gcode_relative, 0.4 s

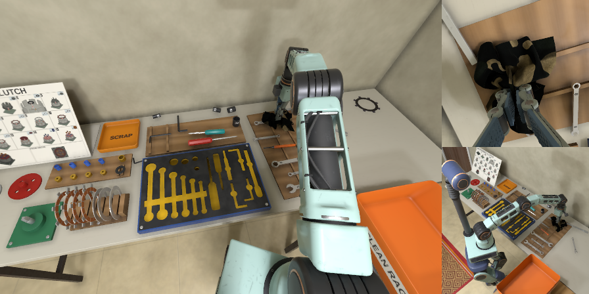R 708 98 47, 0 0 -100, -88 -47 0, 4. Base. Camera -9 156 681, 58 18 -80, 30 -96 0

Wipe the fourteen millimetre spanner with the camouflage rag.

G91 G1 X-21.4 Y39.2 Z0.3 A0.0 B0.0 C0.0 S0.0
